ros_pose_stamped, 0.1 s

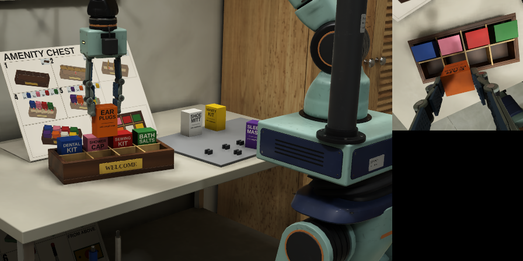R 509 250 1032, 1 0 -100, -23 -97 0, 50. Base. Camera -745 1118 1389, 71 -66 -26, -68 -74 2
pose: {position: {x: 0.5085, y: 0.2504, z: 1.0322}, orientation: {x: 0.993, y: -0.117, z: 0.003, w: 0.000}}
gripper: {position: 0.0500}
base: {forward: 0.0000, left: 0.0000, turn_left: 0.000}

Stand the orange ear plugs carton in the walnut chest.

pose: {position: {x: 0.5119, y: 0.2551, z: 1.0331}, orientation: {x: 0.992, y: -0.128, z: 0.004, w: -0.004}}
gripper: {position: 0.0456}
